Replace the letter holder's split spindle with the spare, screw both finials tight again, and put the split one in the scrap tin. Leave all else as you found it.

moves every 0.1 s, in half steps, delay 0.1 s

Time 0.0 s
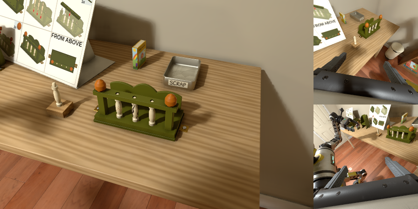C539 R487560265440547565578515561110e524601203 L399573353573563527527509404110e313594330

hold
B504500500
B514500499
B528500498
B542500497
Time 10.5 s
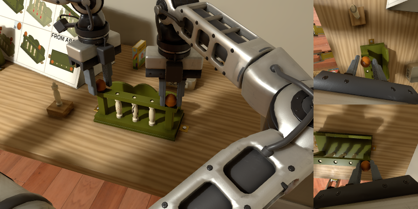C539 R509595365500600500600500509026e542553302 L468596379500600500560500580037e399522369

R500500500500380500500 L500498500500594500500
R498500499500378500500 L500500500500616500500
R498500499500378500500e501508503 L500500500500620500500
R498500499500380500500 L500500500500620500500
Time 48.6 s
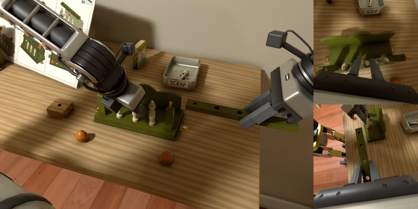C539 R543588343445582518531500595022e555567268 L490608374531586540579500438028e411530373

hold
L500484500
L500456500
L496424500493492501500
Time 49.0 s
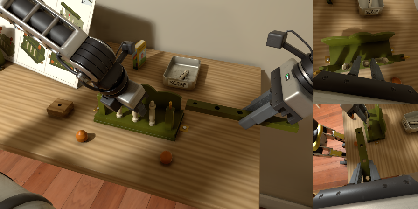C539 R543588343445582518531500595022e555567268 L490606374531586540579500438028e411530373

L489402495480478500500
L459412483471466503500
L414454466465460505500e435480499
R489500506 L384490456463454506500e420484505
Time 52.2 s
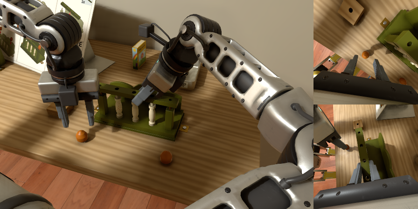C539 R490597372446582518531500595022e548563296 L457607360500600500599500513046e391529378

R501510498
R499510502
R499512502
R498510499
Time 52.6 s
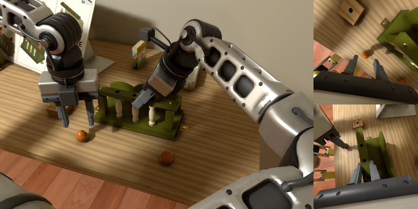C539 R491599371445582518531500595022e549564296 L457607360500600500599500513046e391529378

hold
hold
R500502500
hold
R500502500500500500519
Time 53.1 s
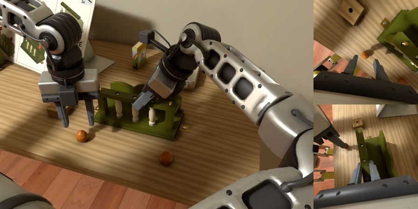C539 R490600371445582518531500595022e549565296 L457607360500600500599500513046e391529378

hold
hold
hold
R500496500
R500476500501498498500
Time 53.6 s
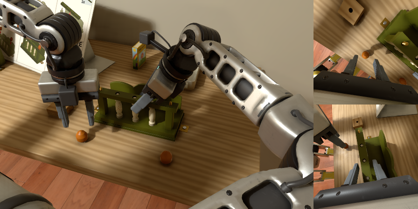C539 R490601371445582518531500595041e549565296 L457607360500600500599500513046e391529378

R502452496500496494500
R511438483501486481500
R523440462505476467500
R538462431506470461500
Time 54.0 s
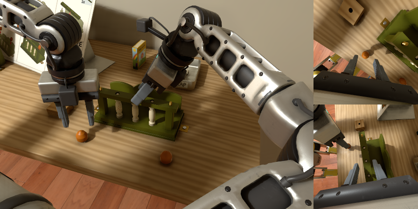C539 R492592370450585516526498596041e548560296 L457607360500600500599500513046e391529378

R550490408501466461506e512472445
R554516401497464460500
R551534411497462460500
R536562439494464463500
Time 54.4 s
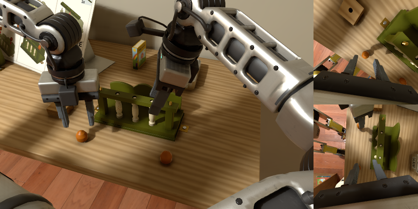C539 R501589353473596509501491600041e549554287 L457607360500600500599500513046e391529378

R522582468492468466500
R510576487492474473500
R504554495494482482500
R503528499497490492500
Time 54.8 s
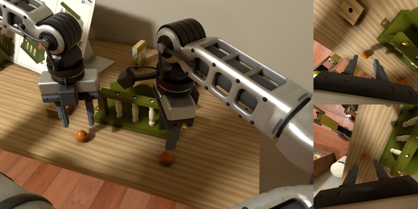C539 R507603344496600501476498597047e551557285 L457607360500600500599500513046e391529378

hold
hold
hold
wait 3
R500516500 L501516498
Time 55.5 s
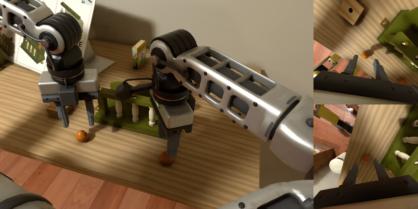C539 R507606344500600500471500596047e551558287 L457607360500600500599500513046e391529378

R500532500e503508499 L500532496
R500542500e502510501 L500542496
R500542500 L499542497
R500540500 L500540500
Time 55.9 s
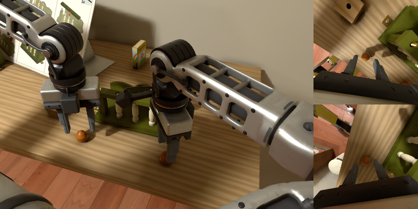C539 R507612344500600500472500596047e551560287 L457612359500600500599500513046e393531379

R500534500 L500534500
R500520500 L500520500
hold
R500500500 L500500500
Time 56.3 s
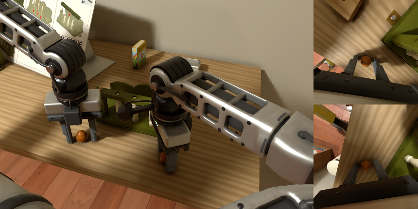C539 R507619344500600500472500596047e552563287 L457619359500600500599500513046e396533380

R500500500500500500460 L500500500500500500460
R500500500500500500460 L500500500500500500460
R500500500500500500460 L500500500500500500472
R500500500500500500490
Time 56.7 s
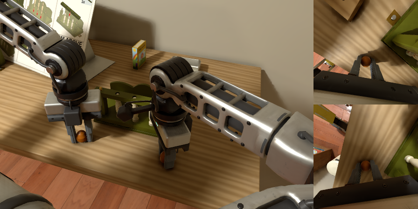C539 R507619344500600500472500596026e552563287 L457619359500600500599500513026e396533380

R500500500500500500490
R500500500500500500490
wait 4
R499474502500488500500 L501474503500492500500
R500444504500472500500 L502444505500480500500
R500412511500444500500 L505414509500460500500
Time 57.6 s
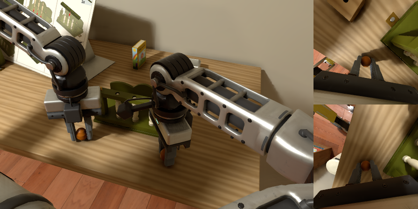C539 R507615344500600500466500594026e551562287 L457615360500600500598500517026e395532380

R503394519500418500500 L510396517500442500500
R504394532500404500500e479462528 L517392531500428500500
R506410548500400500500e474466541 L526406546500422500500
R509444571501402498500 L539442566500426500500
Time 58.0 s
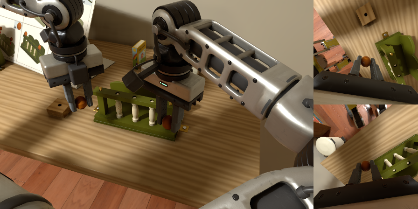C539 R508594349499600500418499558026e549555290 L460594365500600500581500559026e390525374

R509478586501410498500 L543480579500436500500
R507510570500428500500 L533510561500450500500
R505524539500448500500 L518524534502464501500
R503520514503472499500 L508518512503482499500
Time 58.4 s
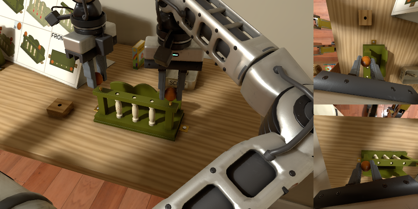C539 R509590364499600499400499502026e543554303 L467591378500600499548501588026e396524372

L503508503
R500502500
hold
hold
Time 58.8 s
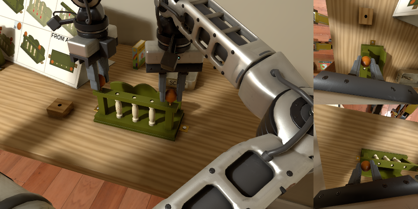C539 R509592365500600500400500494026e542556304 L468592379500600500544500590026e397524372

hold
R500512500 L500506500
R500520500 L500512500
R500516500 L500514500
L500512500
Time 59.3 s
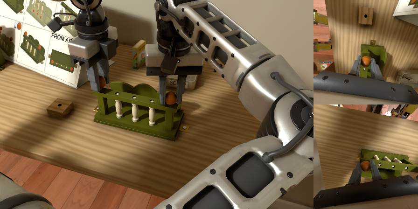C539 R509595365500600500400500494026e543557303 L468594379500600500544500590026e398524372

L500508500
hold
hold
R500502500500550500500
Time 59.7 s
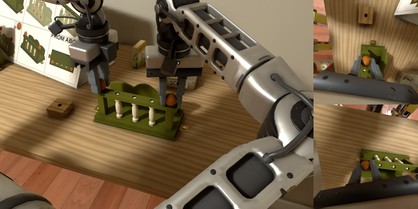C539 R509595365500600500400500494026e543557304 L468595379500600500544500590026e398525373

R500502500500600500500e497486497
R500502500499620502500
R500502500499620502500
R498502499500620500500e496482494
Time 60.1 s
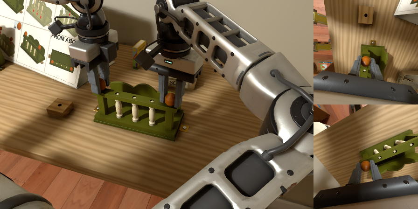C539 R509595365500600500419500559026e543555303 L468595379500600500544500590026e398525373

R498502499500620500500
R498502499500620500500
R498502499500620500500
R500502500500620500500e496482494
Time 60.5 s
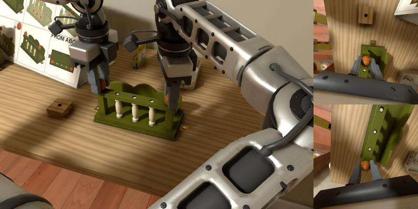C539 R510595365500600500494500600026e542552302 L468595379500600500544500590026e398525373

R500502500500622500500
R500502500500622500500
R500502500500620500500e494480493
R500502500500620500500
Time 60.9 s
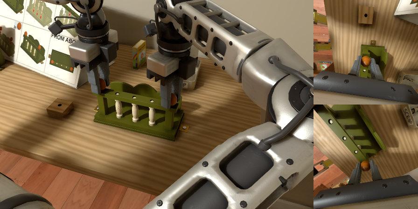C539 R509595365500600500574500567026e541549301 L468595379500600500544500590026e398525373

R500502500500620500500 L500502500500508500500
R500502500500620500500 L500504500500548500500
R500502500500620500500e490476494 L500504500500594500500e495520522
R500502500500620500500 L499504502500616500500
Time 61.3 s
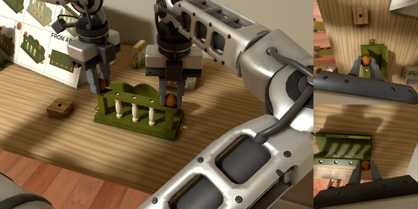C539 R509595365500600500599500485026e539545300 L468595379500600500564500577026e397526374

R500502500500622500500 L499502502500622500500
R500502500500622500500 L499502502500622500500
R500502500500620500500e485474494 L501502503500622500500
R500502500500620500500 L501502503500622500500
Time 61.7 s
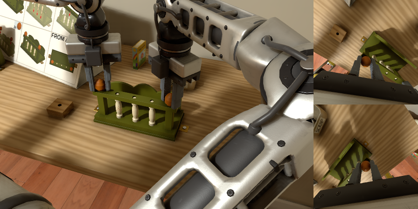C539 R509595365500600500550500413026e537540299 L468595379500600500600500499026e396532379

R500502500500620500500 L501502503500622500500
R500502500500620500500 L502502501500622500500e500526515
R500502500500612500511 L502502501500622500500
R500502500500572500500 L502502501500622500500
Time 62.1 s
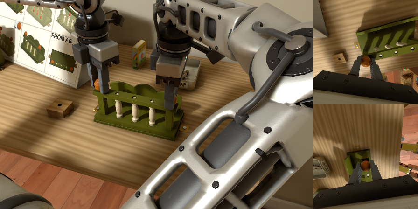C539 R509595365500600500465500406026e534534297 L467595379500600500562500422026e396538384

R500502500500518500500 L504502502500622500500
R500500500500454500500 L504502502500622500500e503522512
R500500500500406500500 L503502499498622499500
R502500501500384500500e514520504 L503502499498622499500
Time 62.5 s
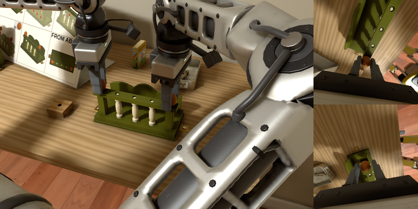C539 R509595365500600500468500405037e533534297 L467595379499600500478500402026e396544387

R502500501500380500500 L503502499498622499500
R500500500500380500500 L503502499498622499500
R500500500500380500500 L503502499500622500500e503520508
R500500500500380500500 L503502499500622500500
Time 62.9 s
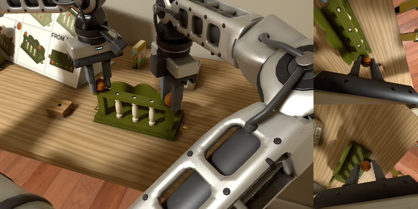C539 R509595365500600500553500415037e536539298 L467595379500600500410500456026e397549389

R500500500500380500500 L503502499498622499500
R502500501500380500500e509518504 L501502498497622501500
R502500501500380500500 L501502498500620500500
R500500500500380500500 L501502498500622500500e505514504
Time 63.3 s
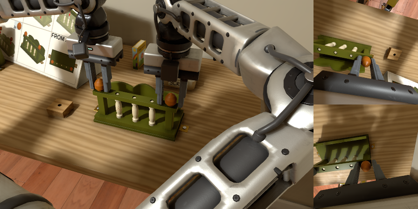C539 R509595365500600500599500487037e539543299 L468595379500600500409500542026e398553391

R500500500500378500500 L501502498499614502511
R500500500500378500500 L501502498500572500500
R500500500500380500500e507518505 L500502500500518500500
R498500499500380500500 L500500500500454500500
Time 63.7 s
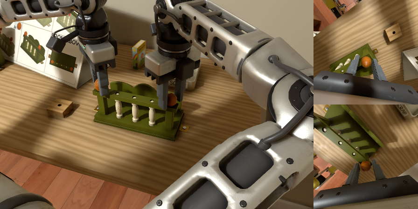C539 R509595365500600500572500569037e541548301 L468596379500600500453500588037e399556391

R500500500500388500500 L500500500500414500500
R500502500499430502500 L500498500500434500500
R500500500500474500500 L499498502500474500500
R500500500 L500500500
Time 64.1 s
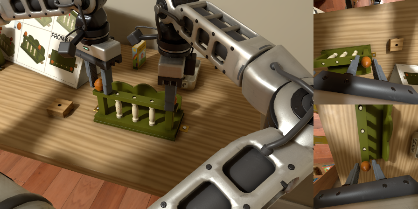C539 R509595365500600500516500599037e542551302 L468595379500600500420500560037e398555391

hold
R500500500500492500500 L500502500500492500500
R500500500500450500500e500500500 L500500500500450500500
R500500500500406500500 L500500500500406500500
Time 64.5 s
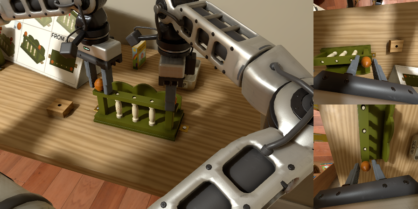C539 R509595365500600500500500600037e542552302 L468596379500600500412500547037e398554391

R500500500500386500500 L500498500500386500500e494478493
R500500500498380499500 L500500500500380500500
R500500500498380499500 L500500500500380500500
R500500500500380500500e503512503 L500500500500380500500e495476491
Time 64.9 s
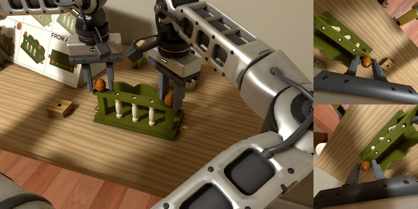C539 R509595365500600500431500573037e542554302 L468595379500600500404500474037e398551390

R500500500500380500500 L500498500500380500500
R500498500500388500463 L500498500500380500500
R500500500500428500500 L500500500501378498500
R500502500500480500500 L500500500500378500500e495472487
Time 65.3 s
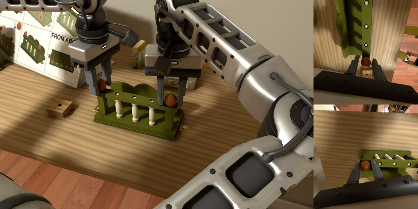C539 R509595365500600500400500499026e543557304 L468595379500600500460500409037e397546388

R500502500500544500500 L498500499500380500500
R500502500500596500500e498484495 L500500500500380500500
R500502500500618500500 L500500500500380500500
R500502500500622500500 L500498500500380500500
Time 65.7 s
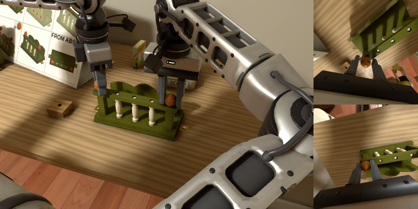C539 R509595365500600500408500539026e543556303 L468595379500600500546500411037e396541385

R500502500500620500500 L500500500502380501500e500470480
R500502500500620500500 L500500500502380501500
R500502500500620500500e496482494 L500500500500380500500
R500502500500620500500 L500500500500380500500
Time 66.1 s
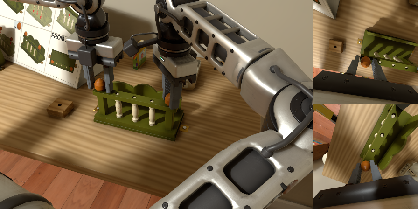C539 R509595365500600500473500596026e542553302 L468595379500600500598500480037e396535382

R500502500500622500500 L500498500500380500500
R500502500500622500500 L502498501500380500500e504466469
R500502500500620500500e494478493 L502500501500380500500
R500502500500620500500 L500500500500388500463
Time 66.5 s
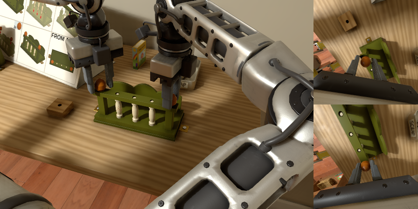C539 R509595365500600500558500582026e541550301 L468595379500600500577500563037e397529376

R500502500500620500500 L500500500500428500500
R500502500500620500500 L500500500500482500500
R500502500500620500500e490478494 L500500500500546500500
R498502499500620500500 L500500500500594500500
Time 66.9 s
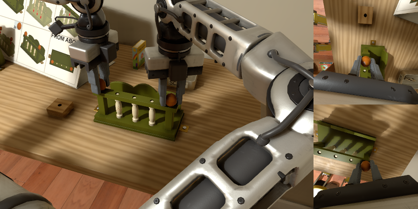C539 R509595365500600500600500496026e539544300 L468595379500600500557500582026e398526373

R498502499500620500500 L500500500500616500500
R498502499500620500500 L500500500500620500500
R498502499500622500500 L500500500500620500500
R498502499500622500500e484472496 L502500501500620500500
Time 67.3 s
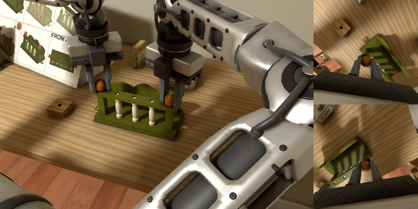C539 R510595365500600500568500427026e538541299 L468595379500600500598500521026e396531378

R498502499500620500500 L502500501500622500500
R498502499500620500500 L502500501500622500500e499524517
R498502499499620502500 L502500501500620500500
R498502499499612502511 L502500501500620500500
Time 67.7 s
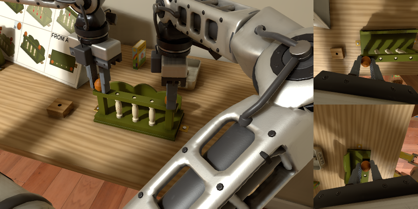C539 R510595365500600500485500401026e535536298 L467595379500600500577500437026e396537383

R498502499500570500500 L502500501500620500500
R500500500500518500500 L502500501500620500500
R500498500500454500500 L502500501500620500500e504522510
R502498501500406500500 L503500499499620502500
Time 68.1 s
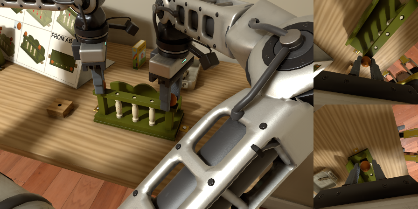C539 R509595365500600500459500409037e533534297 L467595379500600500489500401026e396544387

R502500501500384500500e516520504 L503500499499622502500
R502500501500380500500 L503500499500622500500
R500500500500380500500 L503500499498620499500
R500502500500380500500 L503500499498620499500
